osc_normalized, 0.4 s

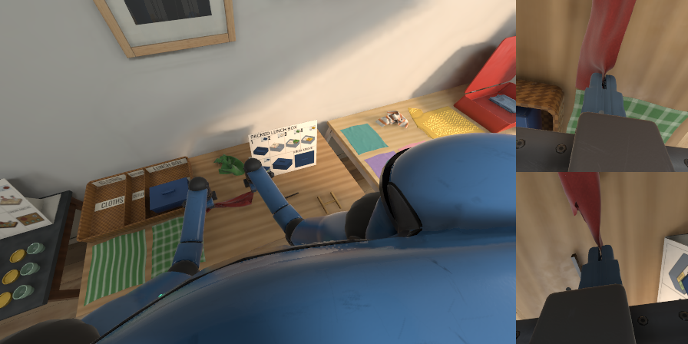R 478 -142 891, 0 0 -100, 100 -1 0, 2. L 473 90 882, 0 0 -100, -100 1 0, 3. Base. Camera 94 -24 1726, 49 -18 -85, -35 -94 0

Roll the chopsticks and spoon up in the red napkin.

[0.003, 0.000, 0.008, 0.000, 0.000, 0.000, 0.98, 0.032, 0.011, 0.053, 0.000, 0.000, 0.000, 0.96, 0.000, 0.000, 0.000]
